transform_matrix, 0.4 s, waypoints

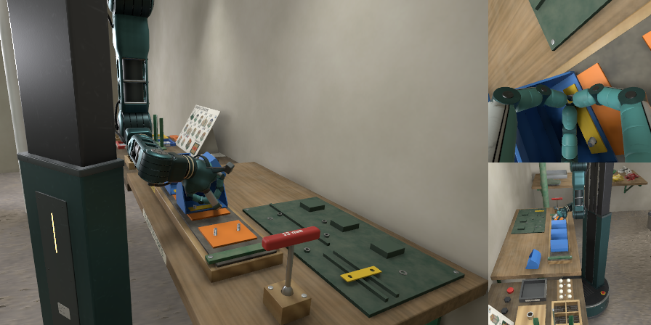R 144 -228 907, 60 -10 -80, -79 13 -60, 10, tips 0 -13 136, 12 7 136, -11 7 136. Base. Camera -544 -682 1242, 85 45 -26, 48 -88 4
matrix: -0.162 -0.786 0.597 0.144 -0.987 0.130 -0.096 -0.228 -0.002 -0.605 -0.796 0.907; gripper: 0.010; thumb: 0.000 -0.013 0.136; index: 0.012 0.007 0.136; middle: -0.011 0.007 0.136
base: 0.000 0.000 0.000

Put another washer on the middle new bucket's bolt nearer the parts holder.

matrix: -0.162 -0.786 0.597 0.145 -0.987 0.130 -0.096 -0.228 -0.002 -0.605 -0.796 0.902; gripper: 0.007; thumb: 0.000 -0.011 0.135; index: 0.011 0.007 0.135; middle: -0.010 0.006 0.135
